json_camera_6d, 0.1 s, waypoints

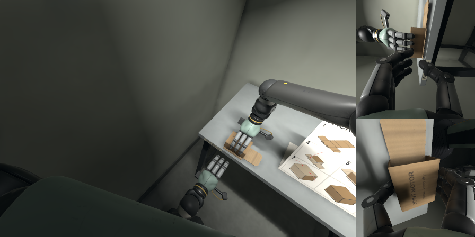R 308 128 725, -20 79 58, -62 36 -70, 85, tips 0 -54 144, 23 49 146, 0 49 147, -23 49 146. L 198 204 666, 66 -55 50, -3 65 76, 13, tips 0 16 144, 23 -14 146, 0 -14 146, -23 -14 146. Base. Camera 688, 0 -63 -78
{"right": {"position": [0.308, 0.128, 0.725], "rotation": [0.760, 0.500, -0.415, -0.618, 0.358, -0.700], "gripper": 0.085, "thumb": [0.000, -0.054, 0.144], "index": [0.023, 0.049, 0.146], "middle": [0.000, 0.049, 0.147], "ring": [-0.023, 0.049, 0.146]}, "left": {"position": [0.198, 0.204, 0.666], "rotation": [0.747, 0.516, -0.420, -0.025, 0.653, 0.757], "gripper": 0.013, "thumb": [0.000, 0.016, 0.144], "index": [0.023, -0.014, 0.146], "middle": [0.000, -0.014, 0.146], "ring": [-0.023, -0.014, 0.146]}, "base": [0.000, 0.000, 0.000]}

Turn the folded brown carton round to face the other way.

{"right": {"position": [0.308, 0.121, 0.729], "rotation": [0.220, 0.756, -0.616, -0.925, -0.039, -0.378], "gripper": 0.071, "thumb": [0.000, -0.023, 0.142], "index": [0.023, 0.033, 0.146], "middle": [0.000, 0.032, 0.146], "ring": [-0.023, 0.032, 0.146]}, "left": {"position": [0.197, 0.203, 0.666], "rotation": [0.749, 0.512, -0.420, -0.027, 0.657, 0.753], "gripper": 0.013, "thumb": [0.000, 0.015, 0.144], "index": [0.023, -0.014, 0.146], "middle": [0.000, -0.014, 0.146], "ring": [-0.023, -0.013, 0.146]}, "base": [-0.001, 0.000, 0.001]}
